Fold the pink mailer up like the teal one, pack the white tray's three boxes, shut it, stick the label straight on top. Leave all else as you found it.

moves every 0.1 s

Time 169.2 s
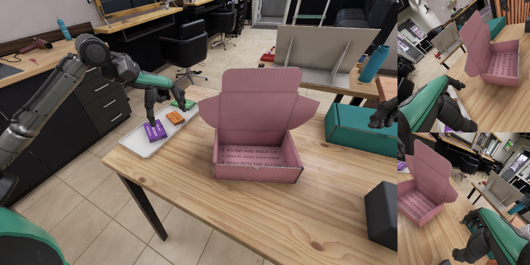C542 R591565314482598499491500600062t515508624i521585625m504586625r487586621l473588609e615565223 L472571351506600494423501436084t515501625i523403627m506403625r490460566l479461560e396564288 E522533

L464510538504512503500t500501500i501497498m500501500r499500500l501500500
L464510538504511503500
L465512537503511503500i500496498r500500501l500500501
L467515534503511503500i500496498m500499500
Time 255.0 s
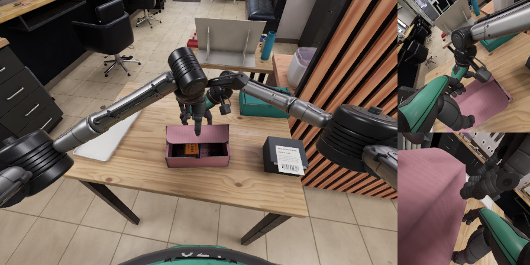C550 R498625364500600501400500505073t515503624i524590625m506591625r490540566l479540559e569560299 L498594338501598482503482402057t515489624i521418625m504417625r488417622l473415609e424571291 E501548

L500512498504500500500t500498500i500502500m500503500
L500508498508500500500
L500505498510500500500i500498500
L500504499511500500500
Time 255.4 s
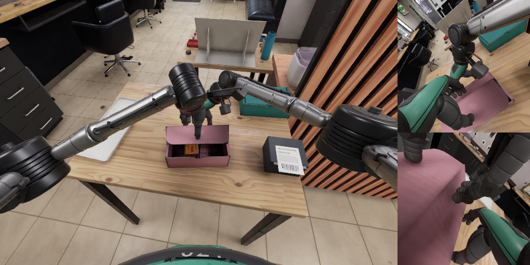C550 R498625364500600501400500505073t515503624i524590625m506591625r490540566l479540559e569560299 L498598338501600490503490401052t515487624i521420625m504420625r488419622l473417609e422573289 E501548

L500507498513500501500
L500509496514500501500
L500510495515500500500t500499500
L500510496515500500500
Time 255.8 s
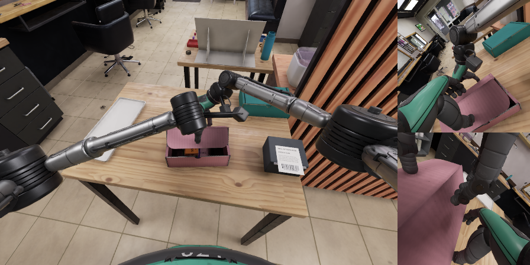C550 R498625364500600501400500505073t515503624i524590625m506591625r490540566l479540559e569560299 L498601337500599510503510401053t515488624i521420625m504420625r488419622l473417609e418575286 E501548

L500513497514500500500t500498500e493504492
L500517498513499501500e494505493
L500519501509500500500
L500520504t500497500
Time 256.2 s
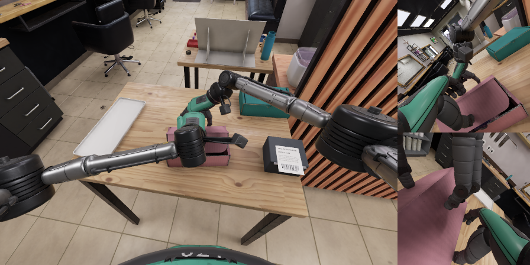C550 R498625364500600501400500505073t514503624i523590625m506591625r490540566l479540559e569560299 L498608337499596528503528404054t515488624i521420625m504420625r488419622l473417609e416577283 E501548

Ri500501500 L500517505501500500500
Rt501499500i500502500m500501500 L500515504
R502490502t502497500i501503500m500502500 L500513501503500500500t501496500
R504477505i501503500 L500513498507500500500
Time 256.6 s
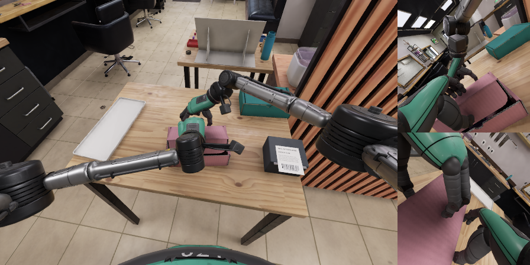C550 R498624365500600501400500505074t514502624i523592625m506592625r490540566l479540559e569559299 L499614338500596529503529404054t515488624i521420625m504420625r488419622l473417609e416579281 E501548

R514467506t502497500i501503500 L500512496509500501500t501495500
R528466504t501499500i500501500 L500511494510500501500t500497500i500499500m500499500r500498500l500499500
R542473502i500499500 L500509494505500500500t500499500i500497500m499498500r500497500l500497500
R549481499t499501500e535490491 L500506495497500500500i500499500m499499500r500498500l500499500
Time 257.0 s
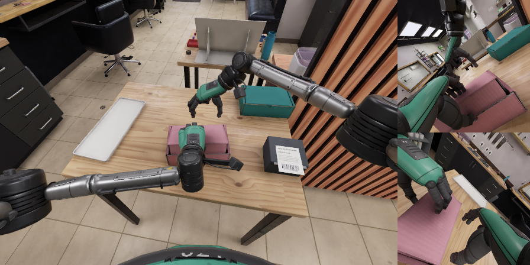C550 R509611367500600502400500505078t516500624i524594625m506592625r490540566l479540559e578554299 L499618337499592540503540409055t515486624i521417625m504416626r488418622l473415609e416581278 E501548

R551486496499501500500e537491487 L500504496491500500500t500505500i500496500m499496499r500496500l500498500
R550486494499503500500e536492485 L500504496488500500500t500503500i500499500m500500499r500499500l500499500e501496504
R535490495 L500505495487500499500t500508500i500494500m500495500r500494500l500497500e501497504
R515495498 L500505496488500499500t500503500i500498500m500499500r500498500l500499500e502498503
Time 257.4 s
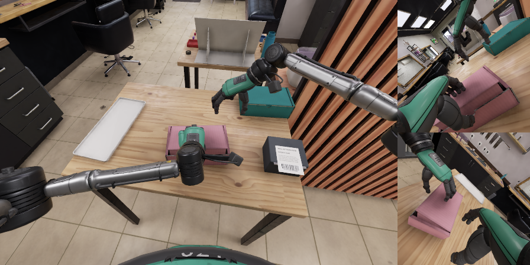C550 R528606365500600501400500508077t515501624i524593625m506592625r490540566l479540559e592551293 L498620335499596526503526404063t515491625i521413625m504412625r488414622l472413609e415581279 E501548

L500507496489500500500t500507500i500493500m500495500r500495500l500495499e503500502
L499507498489500500500i500497500e503499502
L500507499491500500500i500499500r500497500
L500506499493500499500t500501500l500499500
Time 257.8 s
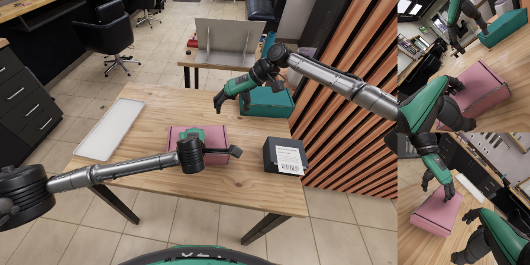C550 R528606365500600501400500508077t515501624i524593625m506592625r490540566l479540559e592551293 L499623333499599512503512401075t515497625i521408626m504407625r488409622l472408608e417580280 E501548

L500504500i500501500m500501501
L500505499498500500500
Li500502500m501503502
L500506500
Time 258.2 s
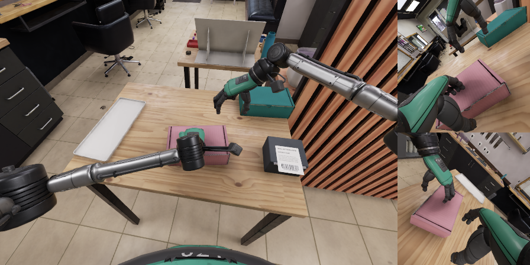C550 R528606365500600501400500508077t515501624i524593625m506592625r490540566l479540559e592551293 L499623333500599510503510401075t515497625i521408625m503406624r488409622l472407608e417580280 E501548

Lm501504502
L500506499
Lm501504502
hold
Lm501505501
L500506499497500500500m501505501
hold
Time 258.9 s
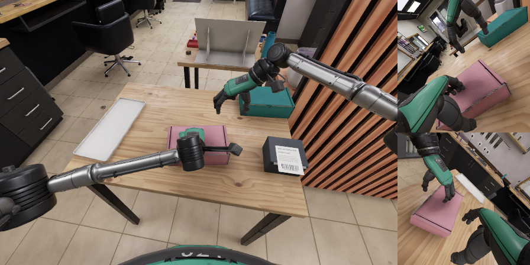C550 R528606365500600501400500508077t515501624i524593625m506592625r490540566l479540559e592551293 L499623333500599511504511401074t515497625i521410625m504407625r488409622l472408608e417580280 E501548

Lm501506501
R500500501
hold
R503500499500502501500 Lt500502500i500498500m501504501r500498500l500498499
R510497492499509501500
R517495484498516502500 L500504498t500504500i500496500m500501502r500496500l500496498
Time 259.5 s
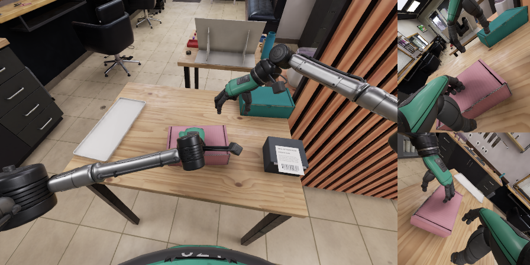C550 R530605363499600501401499513077t515501624i524593625m506592625r490540566l479540559e596551291 L499623333500599511504511401076t515498625i521408625m504408625r487408622l473408608e417580280 E501548

R516495481497518502500 L501502498
R512496481497518502500 L501499499t500503500i500497500m500500502r500497500
R509496481497518502500 L500495500m501500501
R509496481497518502500 L498489500t500496500i500504500m500504499r500503500l499505501
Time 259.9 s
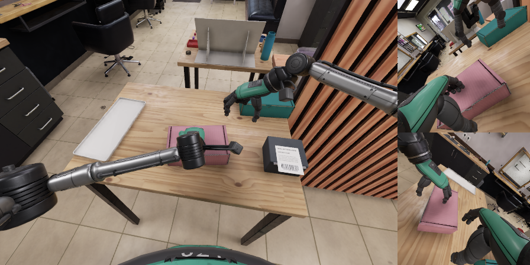C550 R535603355496600497408498539077t515501624i524593625m506592625r490540566l479540559e608550281 L499622333499600509504509400082t515502625i521405625m504407627r487404622l473407608e417580280 E501548

R509496481497518502500 L493479500499501499500t500490500i500510500m500508499r500510500
R509496481497518503500 L485473499499503498500t500494501i500503501m500499499r500506500l499500500
R509496480497518503500e518489478 L470476497498507497500t500501500i501500500m500500499r500500499l500497499e462481491
R509496480497518502500 L457480496497510496500t500498499i500503499m500503499r500502500l500498499e448474481
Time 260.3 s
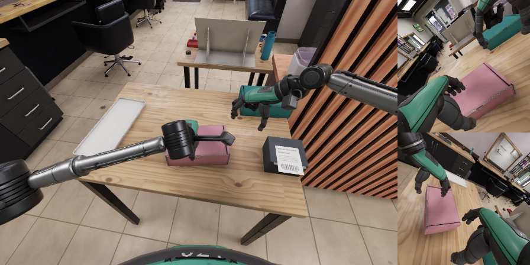C550 R539602347492600495421497561077t515501624i524593625m506592625r490540566l479540559e616547272 L492613332502600507499507400072t515496625i521410626m504409625r487411622l473413610e408576279 E501548

R508495481498518502500 L449482496497510495500t500499499i500502499e443468472
R508495481498518502500 L448483496497510495500t500497500i500503500l499498499
R509496481497518502500 L449484496497511495500t500491500i500506500m500503500
R509497481497518502500 L451484496497511496500t500499500i500501500m500500501l499495499
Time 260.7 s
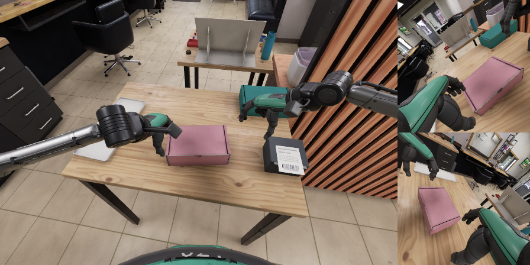C550 R543600339488599494440497580077t515501624i524593625m506592625r490540566l479540559e622543263 L472605330510599502484503401062t515492625i521415625m504415625r487413622l473416610e386561265 E501548

R509497482497517502500 L453485497496510496500t499500500i500499500l499496499
R508497484497515502500 L457487498497509496500t500502500i500498500m500499500l499496499
R506497488498512502500 L466489498498507497500l499497499
R504498492499508501500 L476493498498505498500
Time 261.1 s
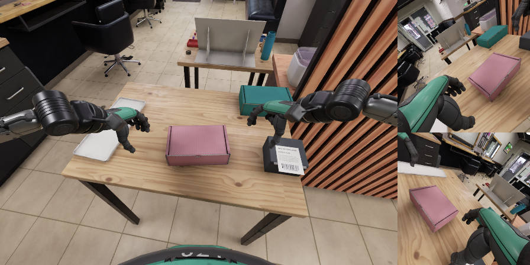C550 R546599332484598494459499591077t515501624i524593625m506592625r490540566l479540559e625541255 L454600328515599496471501404062t515491624i521415625m504414625r487413622l472411609e376545251 E501548

R502499496499504500500 L488496500
hold
hold
hold
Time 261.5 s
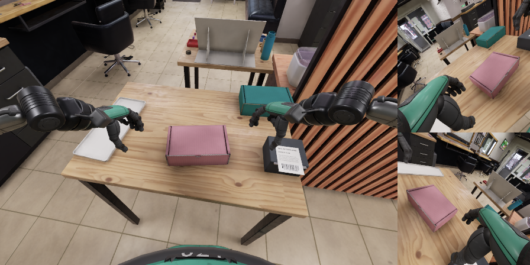C550 R547598331483598494462500593077t515501624i524593625m506592625r490540566l479540559e626540254 L451599328516599494469500405062t515491624i521415625m504414625r487413622l472412610e375542248 E501548

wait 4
R500500499
hold
hold
Ll500498499
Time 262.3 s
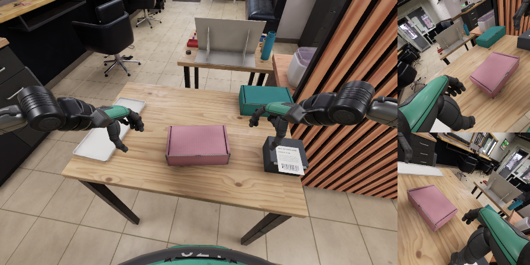C550 R547598331484598494462500593077t515501624i524593625m506592625r490540566l479540559e626540254 L451599328516599494469500405062t515491624i521415625m504414625r487413622l473413610e375542249 E501548

Lt500502500i500498500r500501500
Lt500507501i501492501m500496501r500509499l499498499
Lt500514500i502487501m501489501r500529486l502521499
Lt500517499i502487500m502483500r502543464l506545481
Lt500513498i502489498m502484499r503533451l506544457
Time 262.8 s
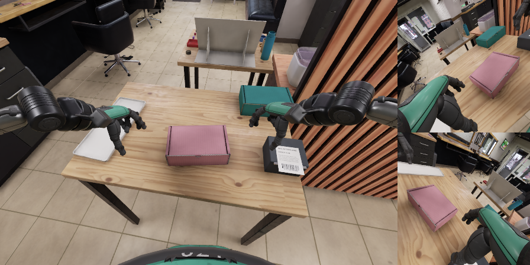C550 R547598331484598494462500593077t515501624i524593625m506592625r490540566l479540559e626540254 L451599328516599494469500405089t515506625i523401626m505403626r488446605l477440607e375542249 E501548

Lr502514462l501521457
Li500497499l500502474
Ll501498489
Lr500500498l501500495
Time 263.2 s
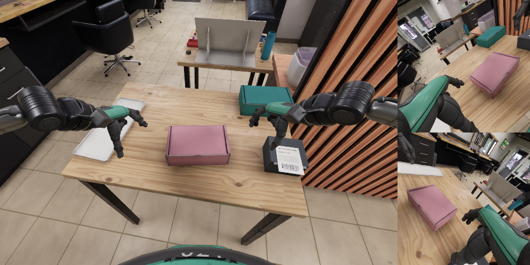C550 R547598331484598494462500593077t515501624i524593625m506592625r490540566l479540559e626540254 L451599328516599494469500405096t515512623i524395625m506394625r490460567l478461563e375542249 E501548

Ll501500498 B494501500
Ll500500499 B481502499
B464504498
R500497493 B453506498
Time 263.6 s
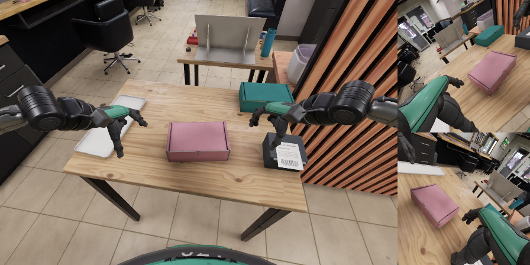C551 R546599330483598493462501593077t515501624i524593625m506592625r490540566l479540559e625540251 L451600327516598493469499405096t515512623i524395624m506393625r490460566l478461560e374542246 E501548

B450507498
B455506498
B467504499
B485502500
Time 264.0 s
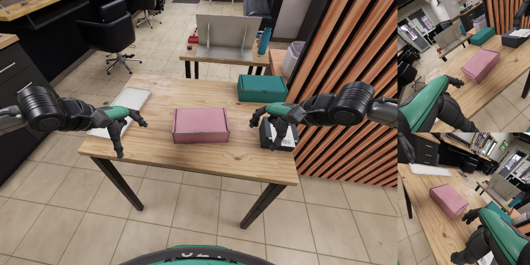C550 R547598332484599495462499593077t515501624i524593625m506592625r490540566l479540559e626540257 L452598329516599495469500405096t515512623i524395624m506393625r490460566l478461560e375542251 E501548

hold
R501503507
hold
hold
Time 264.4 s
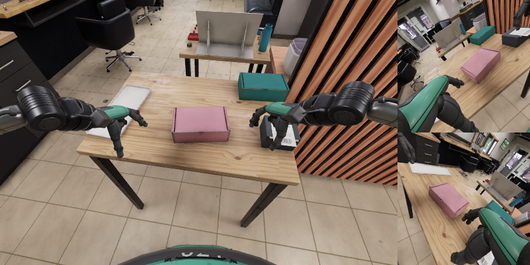C550 R547599330483598493462500593077t515501624i524593625m506592625r490540566l479540559e626540252 L451599327516598494469499405096t515512623i524395624m506393625r490460566l478461560e374542247 E501548

hold
hold
hold
hold
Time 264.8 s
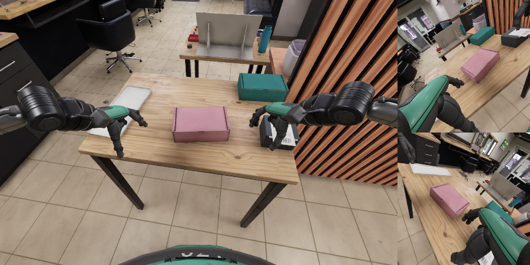C550 R547598331484598494462499593077t515501624i524593625m506592625r490540566l479540559e626540254 L451599328516599494469500405096t515512623i524395624m506393625r490460566l478461560e375542249 E501548

hold
hold
E493498
E470494
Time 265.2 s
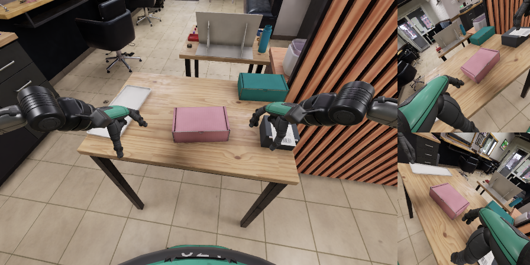C550 R546599331484598494462500592077t515501624i524593625m506592625r490540566l479540559e626540255 L451599328516599494470500405096t515512623i524395624m506393625r490460566l478461560e375542248 E501548

E438488
E407483
E393481
E399482
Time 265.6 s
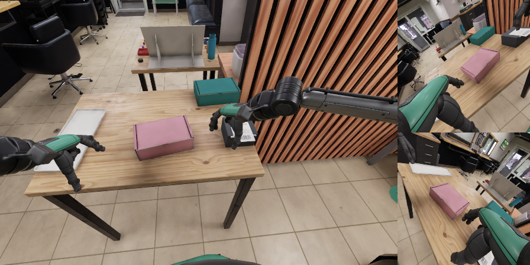C547 R513600339486598489435500576077t515501624i524593625m506592625r490540566l479540559e613541291 L424600307517599500500500400096t515512623i524395624m506393625r490460566l478461560e376543207 E483545

E426487
hold
hold
hold
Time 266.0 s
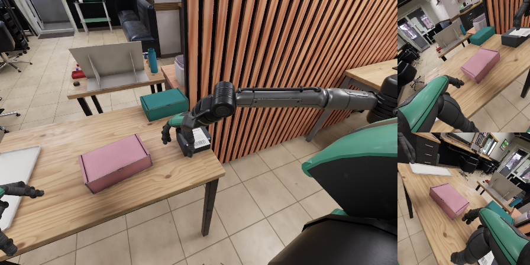C544 R486601339490598486418500558077t515501624i524593625m506592625r490540566l479540559e594542316 L407601285517599504525500403096t515512623i524395624m506393625r490460566l478461560e385544177 E468542

hold
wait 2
R500501500i500499500m500499500
R500505503504502502500t500506500i500493500m500494500
R501510507508504505500t500512500i500488500m500488500
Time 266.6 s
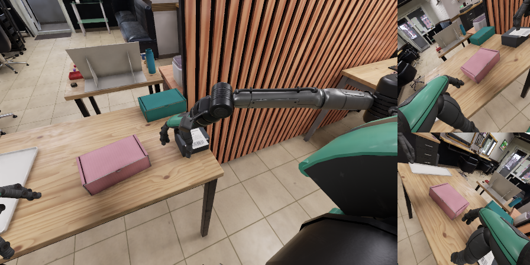C544 R485602339489599488418498558073t515502624i524591625m506591625r490540566l479540559e594542317 L407601284517599504526500403096t515512623i524395624m506393625r490460566l478461560e386544176 E468542

R501514510511506507500t500512500i500488500m500488500
R502516511513507508500t500511500i500488500m500488500
R503517512514508509500t500510500i500488500m500488500
R504516512515508509500t500509500i500495500m500495500
